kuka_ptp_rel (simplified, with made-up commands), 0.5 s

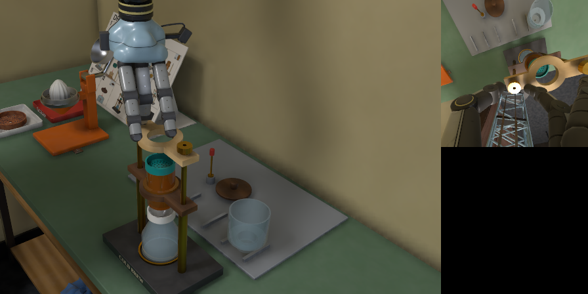R joints -34 34 -29 132 44 23 51, 521 67 334, 0 0 -100, 11 -99 0, 38, tips 0 -32 176, 30 124 158, 0 30 178, -30 124 157. Torso joints 793. Base. Camera 448 -808 771, 23 83 -51, 97 -23 6

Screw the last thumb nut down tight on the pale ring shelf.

PTP_REL {A1 12.04, A2 -2.47, A3 13.75, A4 0.05, A5 -18.84, A6 -4.13, A7 -39.66}
GRIP(38.0)
